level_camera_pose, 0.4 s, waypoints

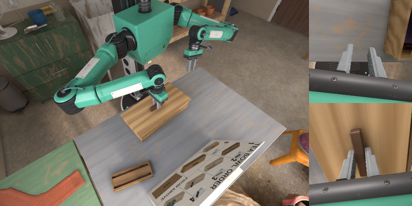R -6 670 494, 1 100 -1, -65 1 76, 18. L 204 657 757, -7 94 -33, -80 -25 -54, 28. Base. Camera 800, -2 80 60, 100 3 0
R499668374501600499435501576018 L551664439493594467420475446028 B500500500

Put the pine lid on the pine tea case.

R498670380501600494434505575000 L551664439493594467420474446028
